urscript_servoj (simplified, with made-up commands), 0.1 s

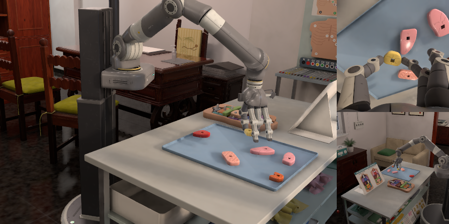R joints 38 50 22 79 -38 63 33, 658 -263 913, 1 0 -100, 49 -87 1, 46, tips 0 -36 176, 30 98 175, 0 32 178, -30 99 174. Torso joints 784. Base. Camera 596 -1759 1450, -17 93 -31, 98 19 4
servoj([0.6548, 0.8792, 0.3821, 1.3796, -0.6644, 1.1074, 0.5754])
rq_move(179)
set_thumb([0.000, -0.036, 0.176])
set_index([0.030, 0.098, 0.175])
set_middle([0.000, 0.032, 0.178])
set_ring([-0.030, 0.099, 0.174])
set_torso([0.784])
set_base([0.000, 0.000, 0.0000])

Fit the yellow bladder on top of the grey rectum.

servoj([0.6594, 0.8102, 0.4618, 1.5488, -0.7133, 1.0352, 0.4351])
rq_move(204)
set_thumb([0.000, -0.022, 0.172])
set_index([0.030, 0.096, 0.176])
set_middle([0.000, 0.011, 0.172])
set_ring([-0.030, 0.095, 0.176])
set_base([0.000, 0.000, 0.0002])
